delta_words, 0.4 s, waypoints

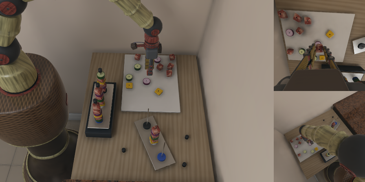R 78 1007 863, 1 100 1, 7 1 -100, 30. Base. Camera 1138, 1 81 58, 100 -1 0

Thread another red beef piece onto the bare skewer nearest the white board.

R left 4 up 66 near 75 ccw 7 tipleft 1 close 2 B501500500
